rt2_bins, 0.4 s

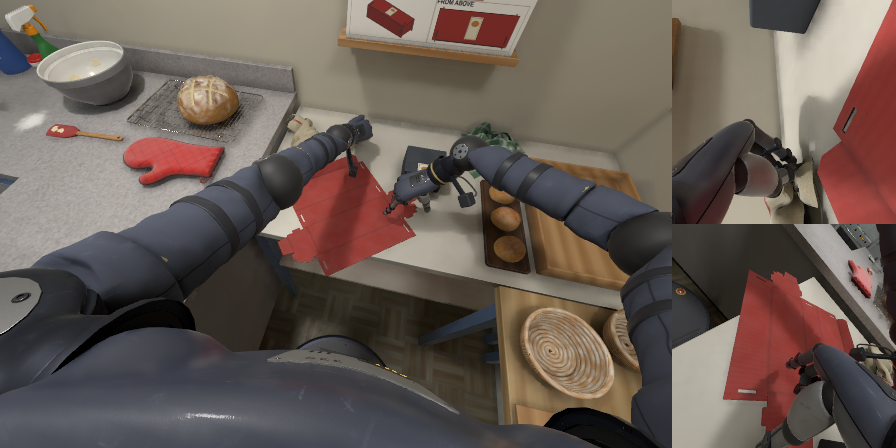R 543 -83 44, 5 -8 -100, -24 97 -9, 70, tips 15 -13 123, 16 101 125, 6 43 75, -10 40 66, -22 39 60. L 818 117 32, 62 37 -69, -59 80 -10, 0, tips 20 -44 124, 25 -59 128, 5 -38 118, -10 -43 56, -22 -42 50. Base. Camera 116 16 636, 49 12 -86, 23 -97 0

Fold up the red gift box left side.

0 128 128 128 128 128 128 69 128 128 128 128 128 128 128 128 128 128 128 128 128 128 128 128 128 128 128 128 128 80 129 162 126 122 98 123 129 122 101 128 130 132 129 130 133 128 128 128
